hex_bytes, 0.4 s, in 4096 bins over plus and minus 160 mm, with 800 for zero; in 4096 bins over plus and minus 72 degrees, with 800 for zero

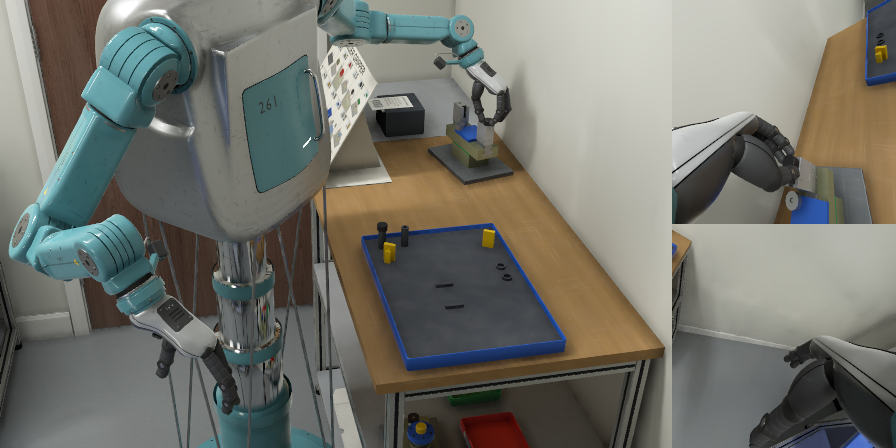R -196 795 892, 0 100 0, 86 0 -51, 96, tips 15 -12 123, 21 106 124, 4 106 125. L 359 881 1935, -1 100 0, -86 -1 51, 14, tips 15 -33 124, 24 -62 125, 6 -63 124. Base. Camera 1888, 0 52 85, 100 1 0

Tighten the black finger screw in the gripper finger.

8008008008008008000008008008008008008008008008007F78007F580C7FEA52FF48008008008007F380D800800800800800800
